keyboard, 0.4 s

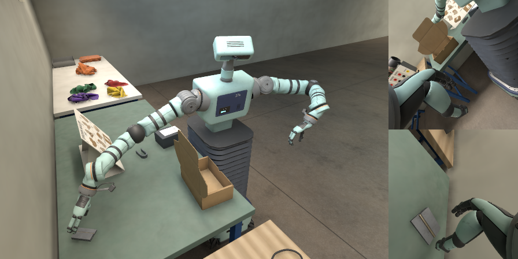R -465 719 573, -37 93 2, -14 -4 -99, 67, tips 12 0 104, 18 79 105, 4 79 105. L 503 663 994, 0 100 0, 91 0 42, 49, tips 13 -9 104, 17 -70 105, 3 -70 105. Base. Camera 1576, -2 50 87, 100 4 0

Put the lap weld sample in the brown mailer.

R> a1 f15
